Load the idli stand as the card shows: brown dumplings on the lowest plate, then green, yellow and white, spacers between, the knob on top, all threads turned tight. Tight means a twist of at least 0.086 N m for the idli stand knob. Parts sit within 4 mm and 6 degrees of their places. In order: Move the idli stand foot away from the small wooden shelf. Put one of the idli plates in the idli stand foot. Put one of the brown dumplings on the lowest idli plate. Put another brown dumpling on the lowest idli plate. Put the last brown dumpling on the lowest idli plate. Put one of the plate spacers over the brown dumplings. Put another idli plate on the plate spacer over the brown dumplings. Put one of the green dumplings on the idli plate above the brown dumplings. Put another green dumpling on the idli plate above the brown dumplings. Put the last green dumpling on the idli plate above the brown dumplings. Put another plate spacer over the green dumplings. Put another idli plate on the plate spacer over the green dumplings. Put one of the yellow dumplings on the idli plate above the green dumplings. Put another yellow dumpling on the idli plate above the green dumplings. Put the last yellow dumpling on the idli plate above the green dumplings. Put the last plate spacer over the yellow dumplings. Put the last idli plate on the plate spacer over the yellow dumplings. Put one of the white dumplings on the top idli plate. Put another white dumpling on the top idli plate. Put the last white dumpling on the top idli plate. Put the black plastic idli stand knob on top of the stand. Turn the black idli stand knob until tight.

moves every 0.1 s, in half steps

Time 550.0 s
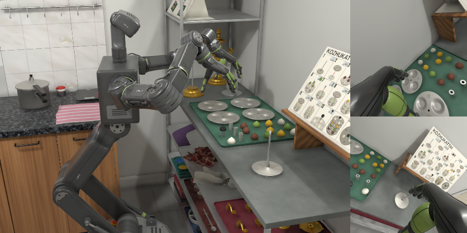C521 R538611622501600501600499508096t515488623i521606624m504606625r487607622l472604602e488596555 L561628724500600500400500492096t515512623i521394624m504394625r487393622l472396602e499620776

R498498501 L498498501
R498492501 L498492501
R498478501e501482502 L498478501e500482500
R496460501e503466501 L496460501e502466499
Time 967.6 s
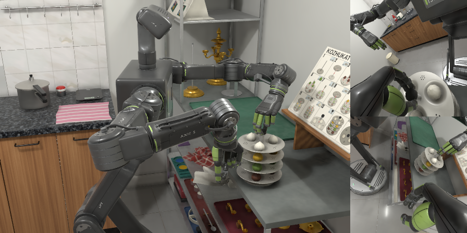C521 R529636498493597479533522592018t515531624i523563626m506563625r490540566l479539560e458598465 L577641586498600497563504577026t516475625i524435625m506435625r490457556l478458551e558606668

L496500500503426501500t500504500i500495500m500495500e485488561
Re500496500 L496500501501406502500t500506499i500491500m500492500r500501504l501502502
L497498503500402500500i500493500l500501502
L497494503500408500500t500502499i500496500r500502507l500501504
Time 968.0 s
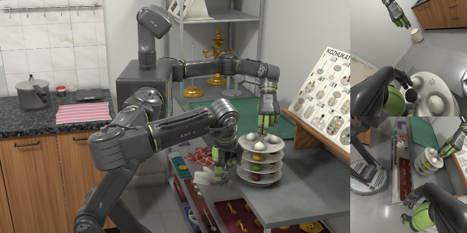C521 R529636498493597479533522592018t515531624i523563626m506563625r490540566l479539560e457597465 L577641586500600497507503600040t516482624i524427626m506427625r490458559l478459552e554601681

L496498501500414500500t499499500m500499500l500501503
L498498501500418500500r500500503l501502504e494474511
L498498501500418500500r500500502l501502503
L498498501500414500500t500499500r500500502l501501504e508486477
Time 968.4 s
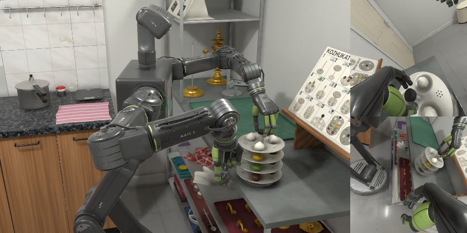C521 R529637498493597479533522592018t515531624i523563626m506563625r490540566l479539560e458597465 L576641586501600498448503585040t515481624i524426626m506426625r490459563l479461557e553595684

L498496501500410500500l500500502
L501498502500402500500r500500501
L501498504502396499500r500501501l500500501
L499498503502392499500e522476401
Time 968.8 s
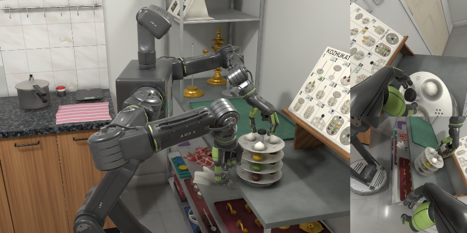C521 R529636498493597479533522592018t515531624i523563626m506563625r490540566l479539560e458598465 L577641586502600498405503532040t515480624i524426626m506426625r490459565l478461559e557592672

L499496503502392499500
L500498504504394500500e503452392
L498500505503394503500e488426391
L498494507503390501500e484446399
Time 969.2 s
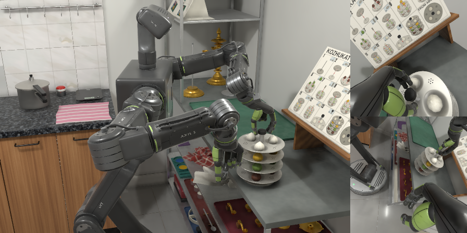C521 R529637498493597479533522592018t515531624i523563626m506563625r490540566l479539560e458597465 L577641586502600500410502456040t515480624i524426626m506426625r490460566l479461560e557582651

L498494505502392499500t500499500i500502500m500501500
L498498505502406499500t500495500i500506500m500505500
L497498503503428501500e493506449
L497498503501454502500t500496500i500506500m500505500e491490465
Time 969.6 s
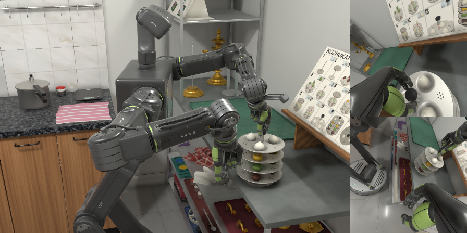C521 R529636498493597479533522592018t515531624i523563626m506563625r490540566l479539560e458597465 L577641586501600503459503409032t515477624i524431626m506430625r490460566l479461560e556582637

L497496503500478500500t500496500i500506500m500505500
L497498503500492500500t500496500i500506500m500505500
Lt500501500i500504500m500505500
Li500501499m500502500
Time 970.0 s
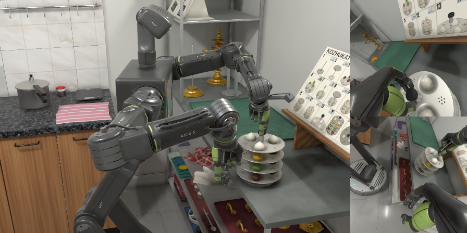C521 R529636498493597479533522592018t515531624i523563626m506563625r490540566l479539560e458597465 L577641586501600503469503405026t515476625i524435626m506434625r490460566l479461560e555581635

Lt501494499i499504499m500502499
Lt501487497i499506498m500503498r500500497l501499498
L496498501500514500500t501484496i499508498m500505498
L496498501500536500500t501486497r500500497l501500497
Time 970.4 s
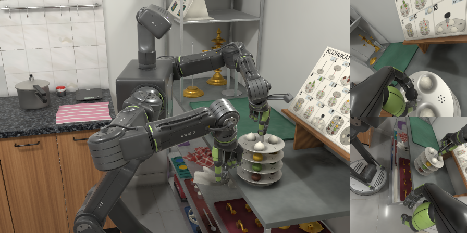C521 R529637498493597479533522592018t515531624i523563626m506563625r490540566l479539560e458597465 L577641586501600503461503408024t515474624i524435626m506435625r490460564l479460558e555581635

L499498503497562499500r500500497l501500497e500476532
L499498503497588499500r500500497e490450547
L498498501497604499500r500500497l500500498
L498500501500608500500r500500497l500500498
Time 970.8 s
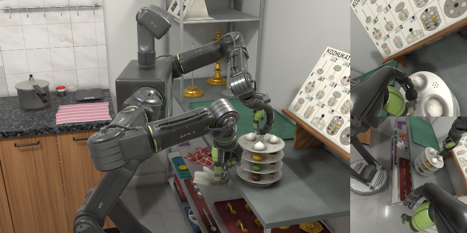C521 R529636498493597479533522592018t515531624i523563626m506563625r490540566l479539560e458598465 L577641586503600501413503451024t515474624i524435626m506435625r490460560l479461555e554573646

L498500501500608500500
L497500499498606501500r500499497l500499498
L497500499498606501500e493518604
L497500499498608501500
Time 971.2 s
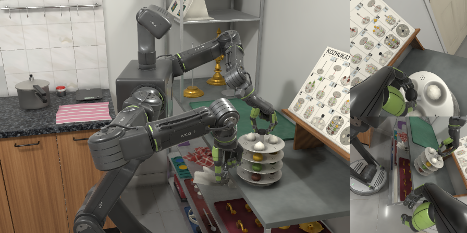C521 R529636498493597479533522592018t515531624i523563626m506563625r490540566l479539560e458598465 L577641586502600499404502528024t514474624i524436626m506435625r490460557l479460552e554575667

L496500500497602499500t503487497r499499499l500499499e486526585
L496500500497590499500
L497500499498582501500
L497500499498578501500r500498499l500499499
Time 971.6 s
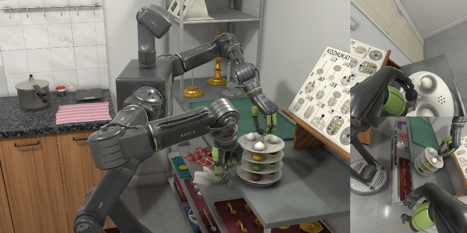C521 R529636498493597479533522592018t515531624i523563626m506563625r490540566l479539560e458597465 L577641586502600498436503576024t514475624i524436626m506435625r490459557l478459552e551580681

L497500499498574501500
L497498499498572501500
L497498499498576501500e518586495
L496500500498582501500e524612478
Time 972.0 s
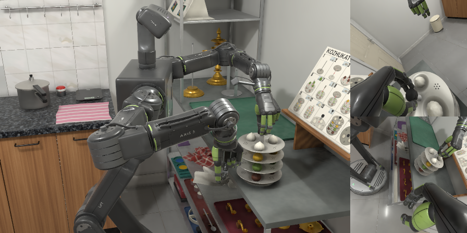C521 R529636498493597479533522592018t515531624i523563626m506563625r490540566l479539560e458597465 L577641586501600497492503600024t515475624i524436625m506436625r490457556l478458551e553592684

Re502500499 L496500500498588501500e526598456
L496500500500598500500
L496498500500598500500
L496498500499580503500
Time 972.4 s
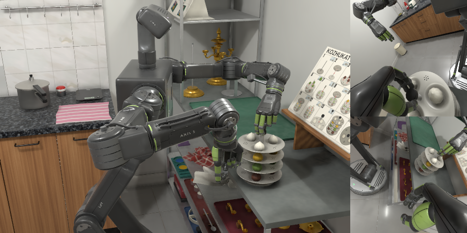C521 R529636498493597479533522592018t515531624i523563626m506563625r490540566l479539560e457597465 L577641586499600497556503583024t517475624i524436625m506436625r490457556l478458551e557605672

L496498501499556503500
L496498501501528502500
hold
Lt499486497
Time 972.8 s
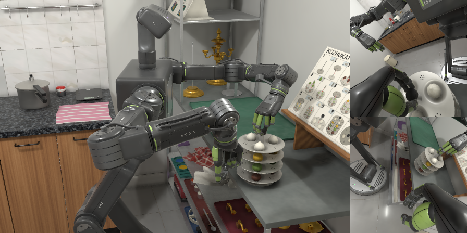C521 R529636498493597479533522592018t515531624i523563626m506563625r490540566l479539560e457597465 L577641586498600497570504571024t517475624i524436626m506436625r490457556l478458551e559606665

hold
Lt499492498i499504499m500502499
L494498502500496500500t500499500i500501500m500501500
L495498504500486500500t501502500i500498500m500498500
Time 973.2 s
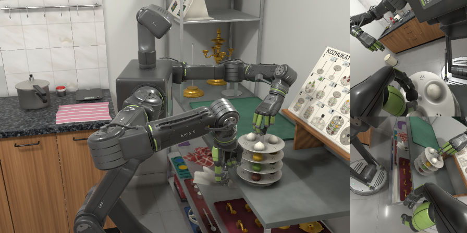C521 R529637498493597479533522592018t515531624i523563626m506563625r490540566l479539560e457597465 L577641586498600497568503573026t516477625i525436626m506436625r490457556l478458551e559606665

L495498504500468500500t501503500i500496500m500496500
L497500503500446500500t501506500i500489500m500491500r500501501l500501501e488496552
L497498503500418500500t500506500i500491500m500492500r500501502l500500503
L497498503500404500500t499503500r500502506l500501504
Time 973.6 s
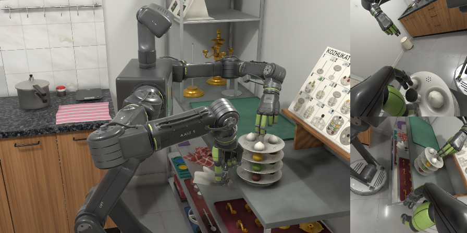C521 R529636498493598479533522592018t515531624i523563626m506563625r490540566l479539560e457596465 L577641586499600497528503596041t516483625i525426626m506427625r490458557l478458553e556605676

L496498501501406502500t499499500i499499500r500501504l501502506e481470557
L497498499500412500500r500503504
L497498499500416500500t499498500r500502503l500501502
L498498501498418501500r500501503l500500502
